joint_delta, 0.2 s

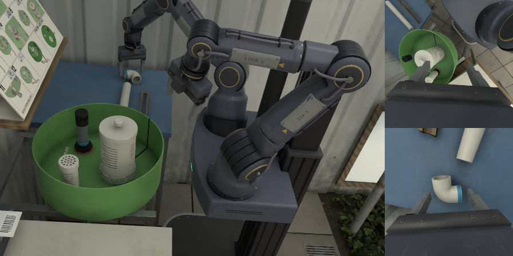R joints 18 46 -39 79 17 48 16, 435 -536 818, 0 0 -100, 93 37 0, 84. L joints 28 -30 41 116 12 82 48, 246 128 1149, 12 -24 -96, -65 72 -26, 86. Torso joints 507. Base. Camera 307 965 1749, -9 -77 -63, -99 1 13

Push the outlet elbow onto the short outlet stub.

R513518510502508478494500 B500500500
